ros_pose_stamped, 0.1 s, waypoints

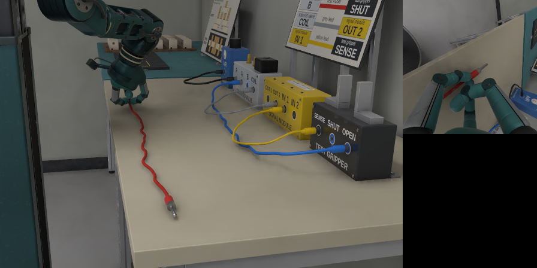R 157 248 847, 5 66 -75, 76 47 46, 12, tips 0 -6 147, -19 -11 99, -13 7 151. Base. Camera 65 -1067 1145, 21 93 -29, 98 -22 1
pose: {position: {x: 0.1574, y: 0.2478, z: 0.8474}, orientation: {x: -0.396, y: -0.847, z: -0.330, w: 0.128}}
gripper: {position: 0.0119}
thumb: {thumb_x: 0.0000, thumb_y: -0.0064, thumb_z: 0.1471}
index: {index_x: -0.0187, index_y: -0.0108, index_z: 0.0990}
middle: {middle_x: -0.0128, middle_y: 0.0074, middle_z: 0.1513}
base: {forward: 0.0000, left: 0.0000, turn_left: 0.000}

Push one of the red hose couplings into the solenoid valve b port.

pose: {position: {x: 0.1613, y: 0.2484, z: 0.8664}, orientation: {x: -0.403, y: -0.844, z: -0.331, w: 0.126}}
gripper: {position: 0.0000}
thumb: {thumb_x: 0.0000, thumb_y: 0.0017, thumb_z: 0.1418}
index: {index_x: -0.0185, index_y: -0.0112, index_z: 0.0995}
middle: {middle_x: -0.0063, middle_y: 0.0034, middle_z: 0.1481}
base: {forward: -0.0001, left: 0.0000, turn_left: 0.000}
